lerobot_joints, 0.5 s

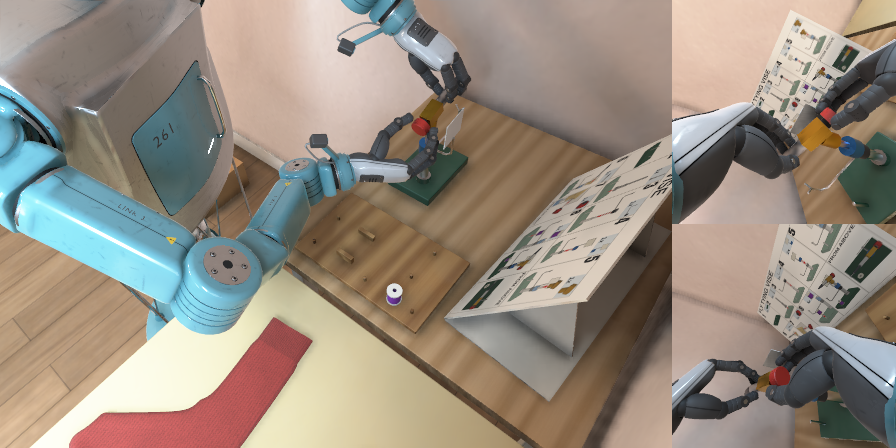R joints 74 8 -108 95 -40 -64 -135, 515 147 960, 35 89 28, 91 -26 -31, 32, tips 15 23 124, 24 71 126, 6 70 125. L joints 122 56 -117 126 41 -57 58, 544 220 990, 33 21 -92, -87 44 -21, 12, tips 16 -32 124, 25 -59 126, 7 -59 126. Torso joints 260. Base. Camera 607 -470 1507, -24 56 -79, 95 31 -7
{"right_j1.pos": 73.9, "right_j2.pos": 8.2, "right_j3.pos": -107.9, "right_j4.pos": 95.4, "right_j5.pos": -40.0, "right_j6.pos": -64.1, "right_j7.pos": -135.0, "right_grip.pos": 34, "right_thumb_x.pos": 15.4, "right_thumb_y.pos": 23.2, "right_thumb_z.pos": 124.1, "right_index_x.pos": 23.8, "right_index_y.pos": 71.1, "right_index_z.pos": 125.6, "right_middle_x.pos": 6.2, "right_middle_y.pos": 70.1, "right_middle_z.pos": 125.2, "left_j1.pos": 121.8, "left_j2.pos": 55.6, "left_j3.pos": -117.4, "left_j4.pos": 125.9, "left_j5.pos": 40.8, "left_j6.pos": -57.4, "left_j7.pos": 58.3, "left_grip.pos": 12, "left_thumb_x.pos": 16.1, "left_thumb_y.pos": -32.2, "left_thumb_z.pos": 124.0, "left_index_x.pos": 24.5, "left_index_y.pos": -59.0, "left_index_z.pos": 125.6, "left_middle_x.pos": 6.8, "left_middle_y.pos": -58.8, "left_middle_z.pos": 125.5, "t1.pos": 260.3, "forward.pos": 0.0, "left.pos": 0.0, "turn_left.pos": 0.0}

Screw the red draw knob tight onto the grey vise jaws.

{"right_j1.pos": 73.5, "right_j2.pos": 8.2, "right_j3.pos": -107.6, "right_j4.pos": 94.9, "right_j5.pos": -39.7, "right_j6.pos": -63.8, "right_j7.pos": -134.1, "right_grip.pos": 23, "right_thumb_x.pos": 15.5, "right_thumb_y.pos": 24.3, "right_thumb_z.pos": 124.2, "right_index_x.pos": 23.9, "right_index_y.pos": 61.1, "right_index_z.pos": 125.7, "right_middle_x.pos": 6.2, "right_middle_y.pos": 61.9, "right_middle_z.pos": 125.3, "left_j1.pos": 121.7, "left_j2.pos": 55.5, "left_j3.pos": -117.4, "left_j4.pos": 125.8, "left_j5.pos": 40.7, "left_j6.pos": -57.3, "left_j7.pos": 58.4, "left_grip.pos": 0, "left_thumb_x.pos": 21.1, "left_thumb_y.pos": -50.2, "left_thumb_z.pos": 118.0, "left_index_x.pos": 22.5, "left_index_y.pos": -49.5, "left_index_z.pos": 122.3, "left_middle_x.pos": 5.6, "left_middle_y.pos": -50.4, "left_middle_z.pos": 121.7, "t1.pos": 260.2, "forward.pos": 0.1, "left.pos": 0.0, "turn_left.pos": 0.0}
